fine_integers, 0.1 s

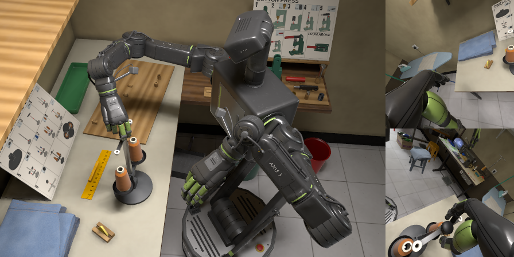R 457 -105 359, 0 -1 -100, 3 100 -1, 37, tips 15 21 124, 24 73 126, 6 73 125, -10 40 66, -21 39 59. L 342 257 447, 0 -1 -100, -100 0 0, 96, tips 15 12 123, 21 -106 124, 4 -106 125, -13 -107 122, -28 -104 102. Base. Camera 634 724 1311, -31 -58 -75, -89 45 2
45737,-10521,35912,546,31388,-109,3682,1535,2083,12446,2419,7252,12551,592,7279,12520,-976,4042,6560,-2144,3921,5944,34229,25730,44743,22153,-22163,35,9600,1507,1199,12309,2108,-10566,12423,399,-10620,12530,-1253,-10688,12155,-2814,-10438,10221,0,0,0

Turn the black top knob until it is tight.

45676,-10433,35804,-7100,30567,-88,3400,1534,2339,12446,2418,6954,12550,592,7022,12518,-982,4051,6577,-2117,3930,5953,34259,25743,44725,22141,-22151,37,9600,1507,1198,12309,2109,-10566,12423,399,-10620,12529,-1253,-10688,12155,-2814,-10438,10221,10,-6,-1
